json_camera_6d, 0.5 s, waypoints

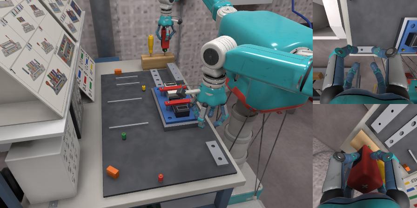R 51 -377 1280, -1 80 60, -98 11 -16, 36, tips 0 -24 121, 24 0 122, 0 25 122, -25 0 122. L 151 46 673, 0 80 60, -84 -33 44, 45, tips 0 29 123, 29 0 123, 0 -29 123, -29 0 123. Base. Camera 636, 1 -80 -60
{"right": {"position": [0.051, -0.377, 1.280], "rotation": [0.198, 0.590, -0.782, -0.980, 0.112, -0.164], "gripper": 0.036, "thumb": [0.000, -0.024, 0.121], "index": [0.024, 0.000, 0.122], "middle": [0.000, 0.025, 0.122], "ring": [-0.025, 0.000, 0.122]}, "left": {"position": [0.151, 0.046, 0.673], "rotation": [-0.548, 0.500, -0.671, -0.837, -0.332, 0.436], "gripper": 0.045, "thumb": [0.000, 0.029, 0.123], "index": [0.029, 0.000, 0.123], "middle": [0.000, -0.029, 0.123], "ring": [-0.029, 0.000, 0.123]}, "base": [0.000, 0.000, 0.000]}

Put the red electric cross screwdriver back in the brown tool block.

{"right": {"position": [0.051, -0.378, 1.279], "rotation": [0.198, 0.591, -0.782, -0.980, 0.113, -0.163], "gripper": 0.050, "thumb": [0.000, -0.032, 0.122], "index": [0.033, 0.000, 0.122], "middle": [0.000, 0.033, 0.122], "ring": [-0.033, 0.000, 0.123]}, "left": {"position": [0.151, 0.046, 0.672], "rotation": [-0.548, 0.500, -0.671, -0.836, -0.332, 0.436], "gripper": 0.044, "thumb": [0.000, 0.030, 0.123], "index": [0.029, 0.000, 0.123], "middle": [0.000, -0.029, 0.124], "ring": [-0.029, 0.000, 0.123]}, "base": [0.000, 0.000, 0.000]}
